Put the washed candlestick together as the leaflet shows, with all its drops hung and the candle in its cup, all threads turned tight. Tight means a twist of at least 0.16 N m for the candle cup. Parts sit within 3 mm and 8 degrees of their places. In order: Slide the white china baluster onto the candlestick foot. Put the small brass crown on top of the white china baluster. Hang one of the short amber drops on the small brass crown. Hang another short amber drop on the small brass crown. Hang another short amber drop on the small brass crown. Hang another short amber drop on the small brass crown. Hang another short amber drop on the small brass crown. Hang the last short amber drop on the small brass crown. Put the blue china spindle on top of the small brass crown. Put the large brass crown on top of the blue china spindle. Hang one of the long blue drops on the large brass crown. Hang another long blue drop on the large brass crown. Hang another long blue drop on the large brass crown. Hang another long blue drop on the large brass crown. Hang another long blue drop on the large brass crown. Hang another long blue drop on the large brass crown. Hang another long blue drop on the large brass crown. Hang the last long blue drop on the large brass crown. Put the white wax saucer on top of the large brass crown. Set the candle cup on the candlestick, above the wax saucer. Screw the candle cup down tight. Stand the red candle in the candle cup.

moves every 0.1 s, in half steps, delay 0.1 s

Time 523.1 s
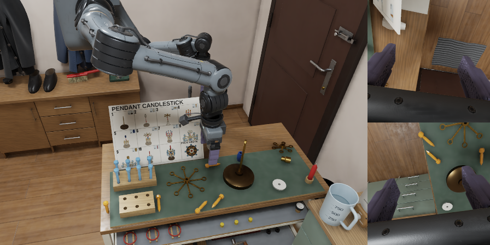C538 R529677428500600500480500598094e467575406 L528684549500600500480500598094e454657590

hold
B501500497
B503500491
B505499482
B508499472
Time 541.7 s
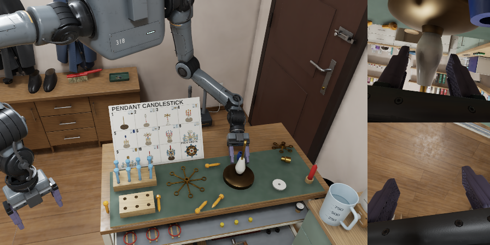C538 R410677367500600500575500567094e359575409 L571734472502550414600500503057e512669568

L544478584510474510500
L568490592513462512500
L587502591515456514500
L596510585515452514500e494500501
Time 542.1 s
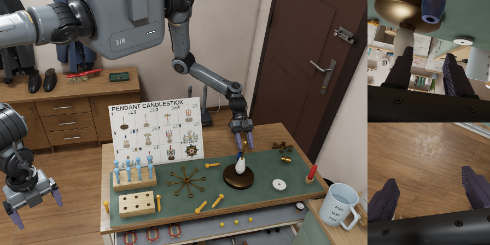C538 R410677367500600500575500567094e359575409 L582731491516558420597506524046e507668577

L601514582513450512500e502502491
L601516582510452510500e512502491
L603516583508454509500
L598514579507460508500
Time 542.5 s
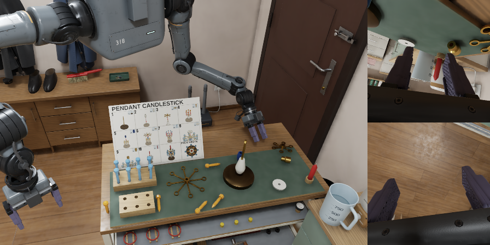C538 R410677367500600500575500567094e359575409 L605734509537567436581511558046e509668577

L592512577505470504500
L578508566504480501500
L554504548502488501500
L529502527
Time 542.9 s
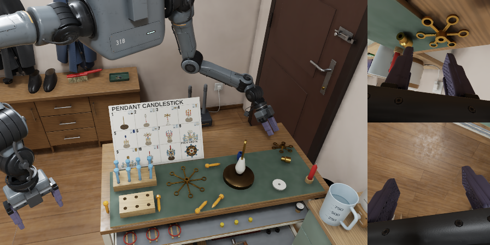C538 R410677367500600500575500567094e359575409 L623736525547570446567511573046e518667577

L510502510
hold
hold
hold
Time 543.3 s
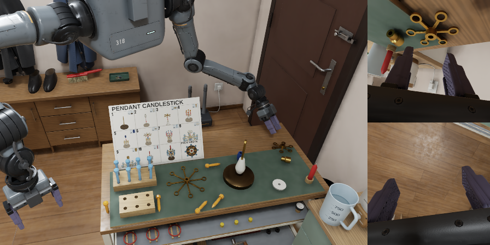C538 R410677367500600500575500567094e359575409 L626736527548570447566512574046e521666577

L509512492
L522528481
L532540471497500500500
L538546466496500499500
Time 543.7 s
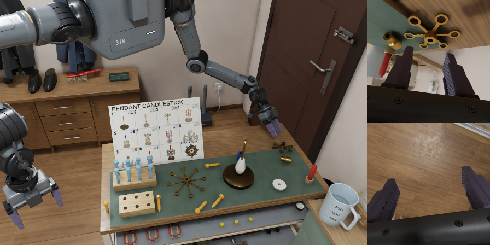C538 R410677367500600500575500567094e359575409 L629740524548570446566512574046e525665575

L534544468
L526536472
L517526480
L511518486
